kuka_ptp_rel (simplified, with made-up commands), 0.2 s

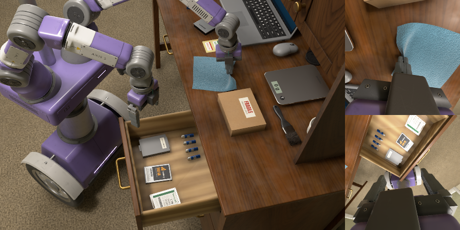R joints -25 33 -8 86 -16 68 25, 487 -69 323, 0 0 -100, 0 -100 0, 94. L joints 15 47 -1 68 -26 53 -65, 584 363 181, 13 8 -99, -87 -47 -15, 2. Torso joints 90. Camera 948 -633 1300, -31 50 -81, 84 54 0

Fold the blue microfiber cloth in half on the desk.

L: PTP_REL {A1 -6.18, A2 -7.74, A3 -7.07, A4 17.57, A5 -8.17, A6 -17.59, A7 11.24}
L: GRIP(0.0)
